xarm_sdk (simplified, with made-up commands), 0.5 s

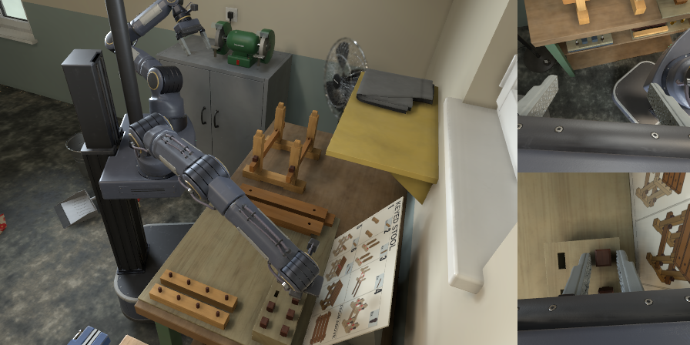R 486 -612 76, 21 41 -89, 89 -46 0, 31. L 190 381 376, 43 -44 -79, -71 -70 0, 110. Base. Camera 265 -1164 928, 11 77 -62, 99 -10 5
right.set_servo_cartesian([486.3, -611.8, 76.1, -179.8, -27.7, 62.3])
right.set_gripper_position(237)
left.set_servo_cartesian([190.4, 381.2, 376.0, -180.0, -37.8, -45.2])
left.set_gripper_position(848)
base.move(0.0, 0.0, 0.0)

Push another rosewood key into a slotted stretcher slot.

right.set_servo_cartesian([486.3, -612.8, 91.0, -179.8, -27.7, 62.3])
right.set_gripper_position(0)
left.set_servo_cartesian([190.4, 381.3, 376.0, -180.0, -37.9, -45.2])
